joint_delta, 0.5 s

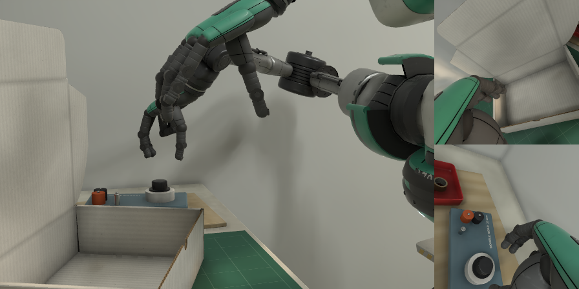R joints 138 73 -110 120 69 -94 83, 504 -333 131, -1 0 -100, 77 -64 -1, 55, tips 16 12 124, 24 81 125, 7 83 125, -10 40 61, -22 40 56. L joints 126 36 -76 113 83 -100 75, 463 50 245, -1 0 -100, -100 0 1, 96, tips 15 12 123, 21 -106 124, 4 -106 125, -13 -107 122, -28 -104 102. Torso joints 171. Base. Camera 560 661 296, -16 -98 -15, -99 16 -1

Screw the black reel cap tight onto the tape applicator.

R529590569516600583181516t499492500i499509500m500508500r500500503l500500503 B500500500
